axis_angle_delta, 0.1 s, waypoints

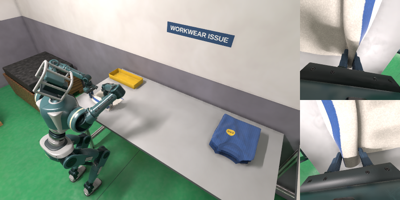R 398 -84 833, -5 -1 -100, 100 -1 -5, 51. L 394 153 833, -2 0 -100, -100 0 2, 13. Base. Camera -340 -1067 1923, 62 43 -66, 58 -82 0

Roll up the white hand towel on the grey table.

right position: 0.0 0.0 0.0; rotation: -0.19 0.92 -0.35 0.1; gripper: 4.2
left position: 0.1 0.0 0.0; rotation: 0.17 0.98 0.05 0.5; gripper: 0.8
base: 0.1 0.0 0.0
